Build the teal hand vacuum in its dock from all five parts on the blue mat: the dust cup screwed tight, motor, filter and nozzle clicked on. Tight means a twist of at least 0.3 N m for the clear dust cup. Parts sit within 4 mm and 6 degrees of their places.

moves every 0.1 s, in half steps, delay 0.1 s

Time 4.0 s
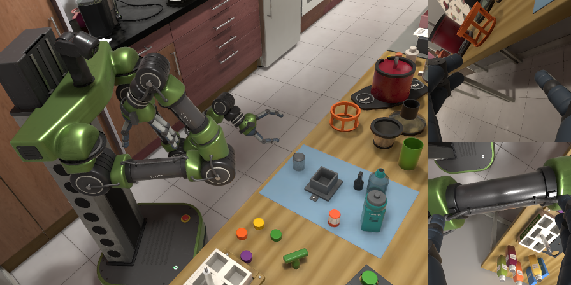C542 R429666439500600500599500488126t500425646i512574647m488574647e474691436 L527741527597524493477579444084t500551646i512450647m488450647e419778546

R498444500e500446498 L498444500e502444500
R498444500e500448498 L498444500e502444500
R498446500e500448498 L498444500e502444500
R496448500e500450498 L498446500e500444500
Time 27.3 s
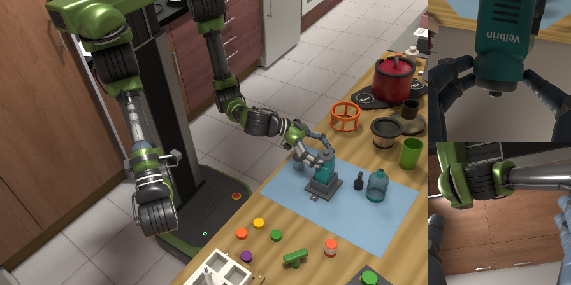C542 R431643421471502596493600496126t500425646i512574647m488574647e423704438 L556713452567538436567505574054t500535645i512462647m488466646e482719553

L494454478481498512500t500508501i500495500
L491436461466496523500i500498500
L485428443451494532500t500503501
L480430431441492541500
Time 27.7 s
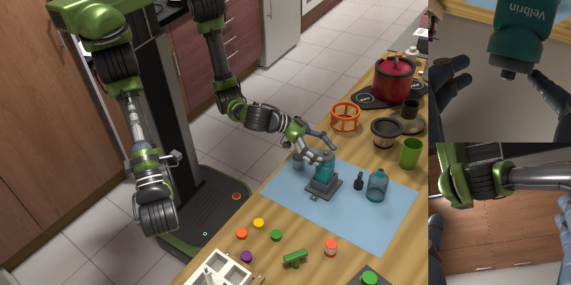C542 R431643421471502596493600496126t500425646i512574647m488574647e423704438 L554705447565535432565522573066t500542645i512458647m488460647e483717547

L478438426440490547500
L478446424440490551500
L476458424442488555500
L476466424445486559500
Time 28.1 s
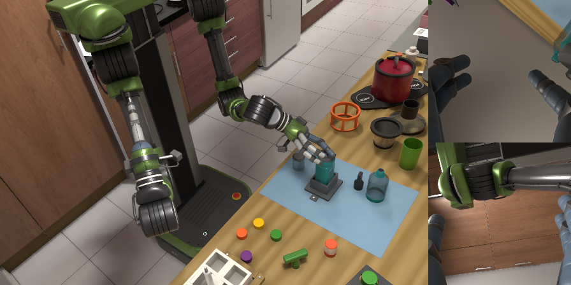C542 R431643421471502596493600496126t500425646i512574647m488574647e423704438 L551696434561527425549560562067t500543646i512458647m488459646e486712537

L473478422451486562500
L473488422455484566500
L474500424460484568500
L476512426464482569500
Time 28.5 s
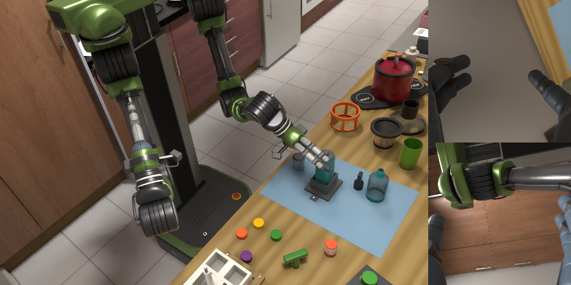C542 R431643421471502596493600496126t500425646i512574647m488574647e423704438 L547693421558528424518587546067t500543646i512458647m488459646e489705527

L478524430468480571500
L480534431472478573500
L483544437474474572500
L485552443476472572500
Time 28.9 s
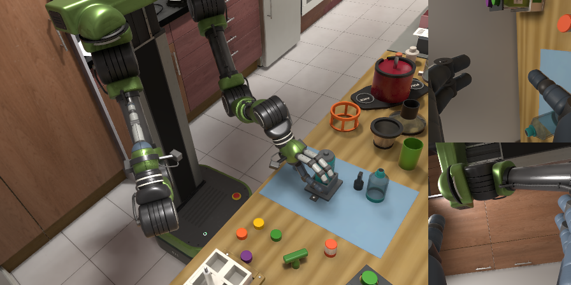C542 R431643421471502596493600496126t500425646i512574647m488574647e423704438 L544699409555537425478593529067t500543646i512458647m488459646e493699520

L490558451478468570500
L492560456478466570500
L497558462478464568500
L499558468478462568500
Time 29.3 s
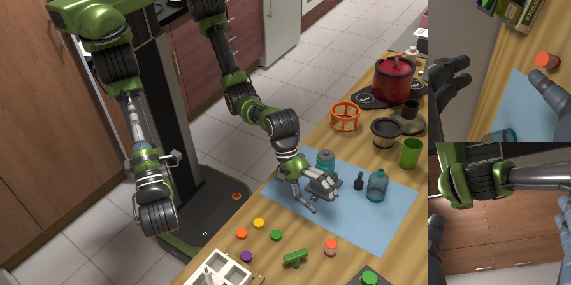C542 R431643421471502596493600496126t500425646i512574647m488574647e423704438 L542709401552548430440580511067t500543646i512458647m488459646e496694516

L504552474477460566500
L504550478477458564500
L504544482477456564500
L507540485479454562500
